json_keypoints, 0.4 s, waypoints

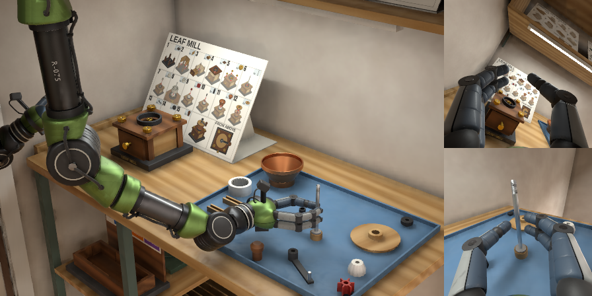R 504 -496 77, 71 -71 1, -71 -71 0, 21, tips 0 -20 145, 12 18 147, -12 18 147. L 334 181 247, 92 12 37, -6 -89 45, 30, tips 0 24 145, 12 -23 146, -12 -23 146. Base. Camera -571 -1283 880, 64 63 -44, 70 -72 -3
{"right": {"points": [419.4, -411.4, 76.5, 518.8, -481.6, 77.2, 489.9, -510.6, 77.1], "thumb": [0.0, -20.0, 145.4], "index": [11.5, 18.3, 146.6], "middle": [-11.5, 17.7, 146.9]}, "left": {"points": [222.9, 166.9, 203.6, 332.2, 158.8, 258.5, 335.2, 203.3, 236.3], "thumb": [0.0, 24.2, 145.2], "index": [11.5, -22.8, 146.3], "middle": [-11.5, -22.6, 146.4]}, "base": [0.0, 0.0, 0.000]}

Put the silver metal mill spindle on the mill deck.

{"right": {"points": [419.3, -411.4, 77.5, 513.2, -487.2, 77.1, 495.5, -504.9, 77.2], "thumb": [0.0, -11.7, 145.4], "index": [11.5, 10.3, 146.7], "middle": [-11.5, 8.2, 146.9]}, "left": {"points": [222.9, 166.4, 203.9, 332.2, 158.4, 258.8, 335.3, 202.9, 236.6], "thumb": [0.0, 24.3, 145.2], "index": [11.5, -22.9, 146.3], "middle": [-11.5, -22.5, 146.3]}, "base": [0.0, -0.1, 0.000]}
